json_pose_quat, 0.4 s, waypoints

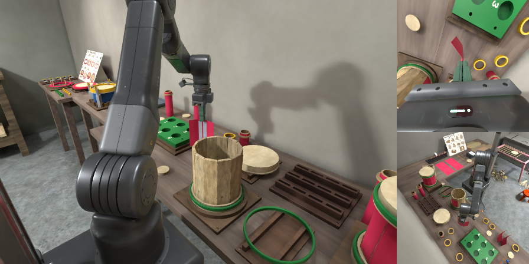R 552 298 1019, 0 0 -100, 88 48 0, 0. Base. Camera -60 -371 1401, 59 67 -44, 74 -67 -2
{"arm": {"position": [0.552, 0.298, 1.019], "rotation": [0.002, 0.511, 0.860, -0.001], "gripper": 0.000}, "base": [0.000, 0.000, 0.000]}

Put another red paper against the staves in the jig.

{"arm": {"position": [0.516, 0.267, 1.053], "rotation": [0.001, 0.406, 0.914, -0.005]}}
